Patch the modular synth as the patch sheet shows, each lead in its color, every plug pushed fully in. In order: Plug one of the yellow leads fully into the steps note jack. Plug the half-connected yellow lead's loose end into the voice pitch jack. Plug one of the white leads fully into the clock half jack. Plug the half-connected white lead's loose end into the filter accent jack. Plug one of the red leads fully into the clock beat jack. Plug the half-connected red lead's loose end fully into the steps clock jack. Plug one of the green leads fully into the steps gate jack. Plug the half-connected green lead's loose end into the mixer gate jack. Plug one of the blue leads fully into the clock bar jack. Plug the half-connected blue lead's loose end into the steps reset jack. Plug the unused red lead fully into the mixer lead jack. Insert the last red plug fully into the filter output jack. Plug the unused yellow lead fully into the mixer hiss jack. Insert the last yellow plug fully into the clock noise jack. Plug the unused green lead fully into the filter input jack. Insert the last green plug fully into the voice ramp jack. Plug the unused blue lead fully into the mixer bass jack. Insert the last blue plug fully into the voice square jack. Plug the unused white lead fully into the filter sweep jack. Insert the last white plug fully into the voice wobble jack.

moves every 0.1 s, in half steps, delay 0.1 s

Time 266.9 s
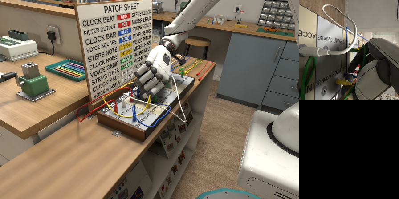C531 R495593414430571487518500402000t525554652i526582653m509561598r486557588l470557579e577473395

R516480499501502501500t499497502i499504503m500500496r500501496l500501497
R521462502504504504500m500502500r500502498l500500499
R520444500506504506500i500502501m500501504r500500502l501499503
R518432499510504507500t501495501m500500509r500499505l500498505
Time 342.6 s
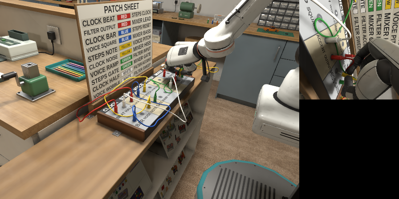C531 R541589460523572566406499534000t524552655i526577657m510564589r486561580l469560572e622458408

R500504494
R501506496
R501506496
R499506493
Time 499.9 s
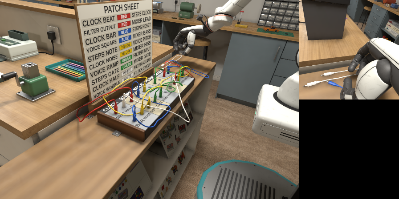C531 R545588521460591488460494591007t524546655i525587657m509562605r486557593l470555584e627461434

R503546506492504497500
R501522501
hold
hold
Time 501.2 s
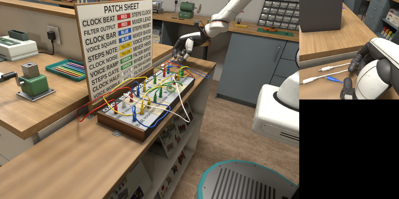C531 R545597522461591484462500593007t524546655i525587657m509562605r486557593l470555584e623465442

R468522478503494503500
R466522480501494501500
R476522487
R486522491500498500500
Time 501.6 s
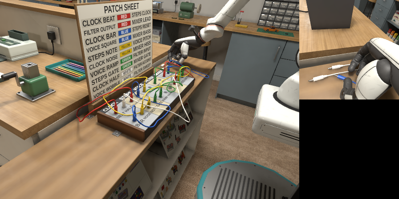C531 R538603517461591483458499591007t524546655i525587657m509562605r486557593l470555584e618468445

R494524494
R496520496499500499500
R497512497
hold
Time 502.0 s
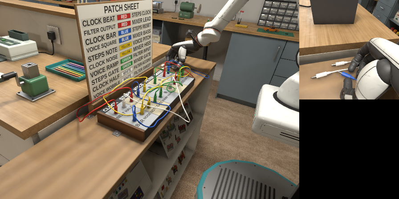C531 R537607516462591482457500590007t524546655i525587656m509562605r486557593l470555584e616470447

hold
hold
Rt500505500i500495500
hold
hold
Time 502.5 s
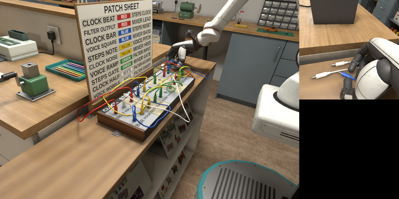C531 R537607516462591482457500590006t525547655i525587657m509562605r486557593l470555584e616470447

Rt500503500i501495500
Ri501495500
Rt500503500
Rt500503500i500495500
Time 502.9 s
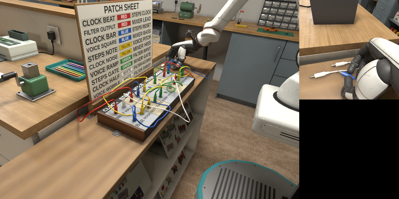C531 R536607517462591482457500590000t525552655i526581657m509562605r486557593l470555584e616470447

Rt500500499i500499499
Rt500502498i500496498m500500497r500501498l501500498
Rt500503498i501495498m500499495r500500496l501501496
R503498497t500504499r500500496
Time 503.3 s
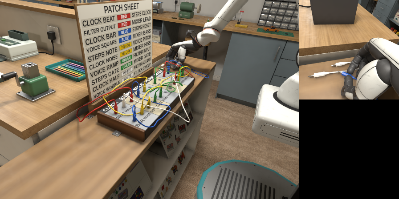C531 R536607517462591482457500590000t525553654i526579656m509562604r486557592l470556583e616470447

R503492497m500500495r500500496l501501496
R501488499m500500495r500500496l500501497
R503482500t500502499i500498499r499500496l500501497
R504480502m500501497r499501497l500501497
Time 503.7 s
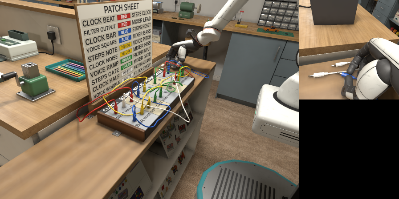C531 R537606516462591482457500590000t524553654i527578657m509561598r486557588l470557579e617469446

R507476502r499502498l500500499
R510476502m500501500r500502500
R511480503l501499501
R508488503
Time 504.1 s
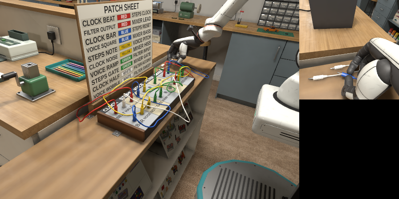C531 R538601517462591482457500590000t524553654i526578657m509562595r486559585l469558577e619467444

R504494501
hold
R501498499
hold
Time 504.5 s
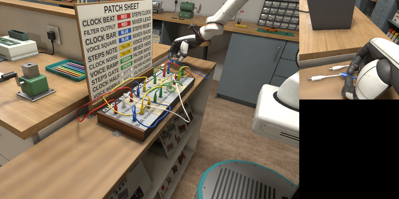C531 R539600518462591482457500590000t524553654i526578657m509562596r486559586l470557577e620467443

R503484497501500501500t501504499i501497499r500500499
R503460497507500502500i501497498m500500498r500500498l500501499
R504434496513498502500r500501497l500501498
R506414492516498502500i500496498m500501497l500501498
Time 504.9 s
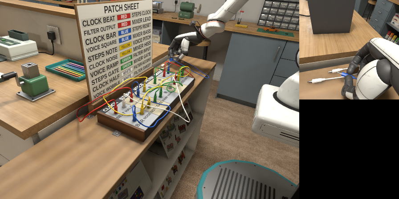C531 R539594518461591485457496590000t524553655i527578657m509562595r486559585l470557577e622465441

R506404486517496503500t500505498i500495498m500501497r499501497l500501498
R506404475520494500500i501494497m500501497r499501497l500501498
R501414455520490495500t501506497m500501497l500501498
R496432429521486488500t501507497i501493496
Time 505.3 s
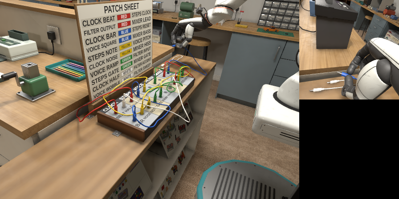C531 R540574514461592497454483587000t524553655i526578657m509564591r485560581l469559574e631458426

R492448414523482483500i501492496m500500499
R485458409523480483500t501508496
R481468410523478483500t501509496i502491496
R478478410523476483500i502491495r500501499
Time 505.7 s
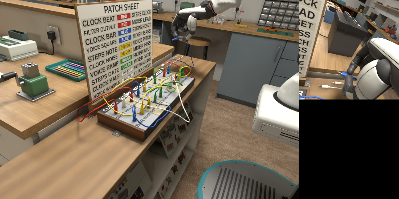C531 R538561497471595510441474577000t524554655i526578657m509564590r485560580l469559573e642455408

R479486412522476485500l501500499
R479496412520476483500
R478506413519476482500
R475512419519476482500
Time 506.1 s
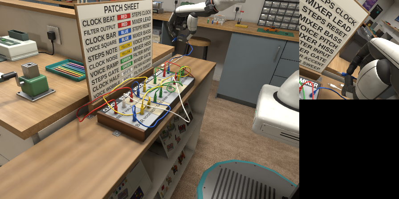C531 R534557479480595523426470560000t524554655i526578657m509564590r486561580l469559572e652456401

R472516422519474482500
R472516424519474482500
R475514425520476483500
R479510420520476486500
